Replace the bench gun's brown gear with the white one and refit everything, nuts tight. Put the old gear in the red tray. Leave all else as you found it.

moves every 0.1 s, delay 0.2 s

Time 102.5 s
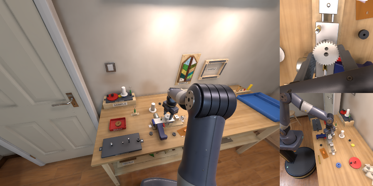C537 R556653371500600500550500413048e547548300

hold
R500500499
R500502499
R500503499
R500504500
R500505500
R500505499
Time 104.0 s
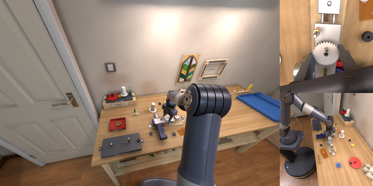C537 R556659371500600500550500413048e547550303

hold
hold
R500500499500501500510
hold
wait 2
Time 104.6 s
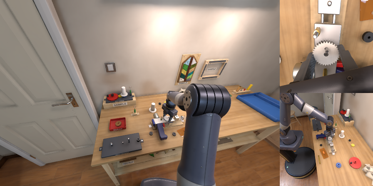C537 R556659371500600500549500413054e547550303

R501496499
R501490499
R501482499
R500473499501500499500
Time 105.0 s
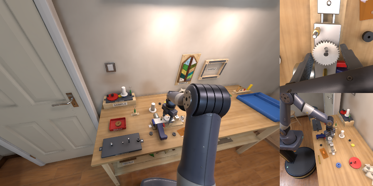C537 R556658371500600500549500413058e547550303

R508473494502502495472
R523480486503505487500
R536488478504506483500
R543493472504506484500
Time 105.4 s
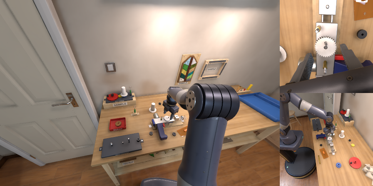C537 R559648369506600502547499412050e546545295

R547497469504506484500
R547498470505506483500
R547499470506506482500
R548501469507507481500
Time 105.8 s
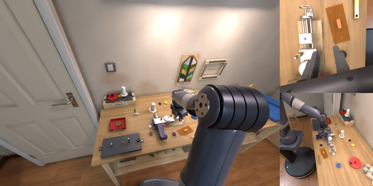C537 R578645357531595506538494408030e547540284

R544509472508508479500
R538521477509508477500
R528531484509506479500
R517537491508505482500
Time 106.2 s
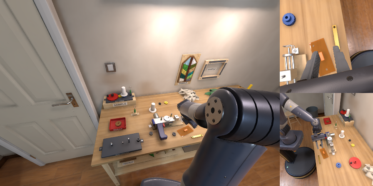C537 R597648344559580511526495404030e549540283

R508535496507503487500
R503525499504501492500
R501513499502501496500
R500505499
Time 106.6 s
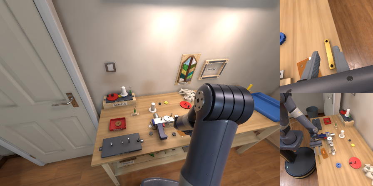C537 R603662341576563515520500402030e551549301

hold
hold
R501503500500500500494
R501507500
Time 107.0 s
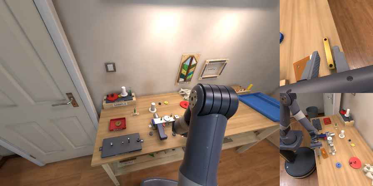C537 R603665341578561515519500402030e551550302

R501513499
R500516499
R500514500
R500509500
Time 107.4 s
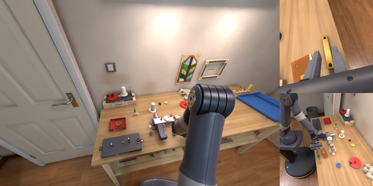C537 R604669341578561515519500402024e552554307

hold
hold
hold
R500500500500500501476
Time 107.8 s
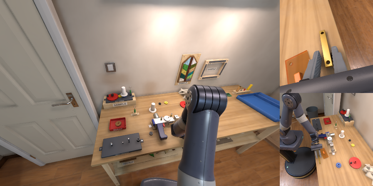C537 R604672341578561515519500402024e553555310

hold
hold
hold
hold
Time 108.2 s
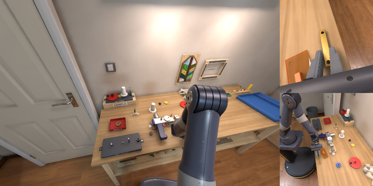C537 R603672341577562515519501402013e553555309

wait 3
R501494499
R501486499
R499474499
R498463501
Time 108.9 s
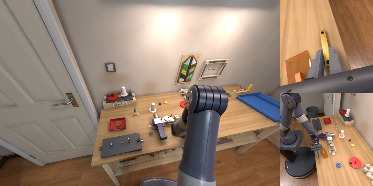C537 R604672341577562515519500402013e553554308

R494456504
R489453508
R480459515
R472469521
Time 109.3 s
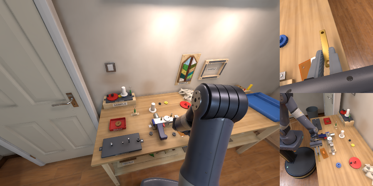C537 R602654342577562515519501402013e548543291

R466483526499500499500
R462494530
R461499531
R461500531
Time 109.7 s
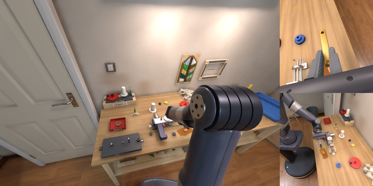C537 R589643353578561514519500402013e541543291

R461501530
R462503528
R471509522
R482514515
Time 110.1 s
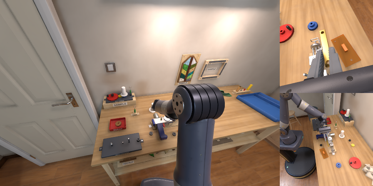C537 R571643367578561514518499402013e533549300

R492515507
R498512501
R501507499
hold
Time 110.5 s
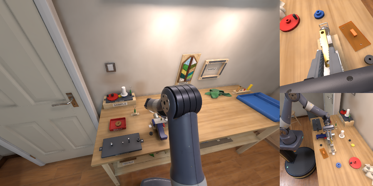C537 R564648372578561514518499402013e530553306

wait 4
R501499499
hold
hold
R501500499
R501501499
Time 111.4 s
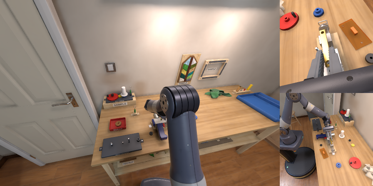C537 R564650372578561515519500402013e530553307

R501502499
R501503499
R500504499
R500505499
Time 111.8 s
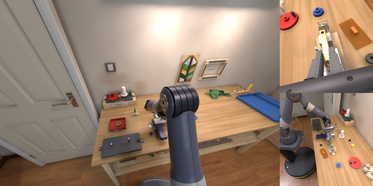C537 R564652372578561515519500402013e530554307

R501505499
R501504499
R501503499
hold
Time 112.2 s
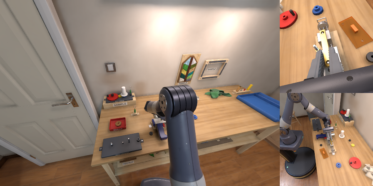C537 R564654372578561515519500402013e530555309

hold
R501501499500500500511
hold
R501500500
hold
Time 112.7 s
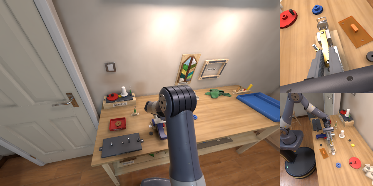C537 R564654372578561515519500402021e530555309

R500496499
R500490499
R502482498
R504474498500499501500
